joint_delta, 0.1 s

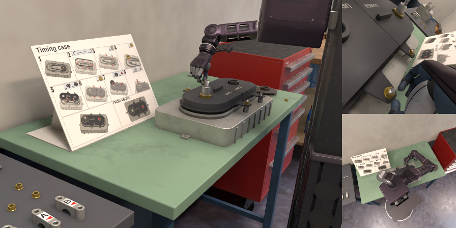R joints -14 63 1 95 99 -71 -83, 330 -351 88, 0 0 -100, 23 97 0, 8, tips 14 25 91, 15 55 92, 5 36 62, -8 33 55, -18 33 50. Torso joints 822. Base. Camera 63 1064 455, 24 -91 -33, -96 -28 7

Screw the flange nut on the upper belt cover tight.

R491534472505537507449501t500499500i500501500m499500500r500500499l501500499 T499 B500500500
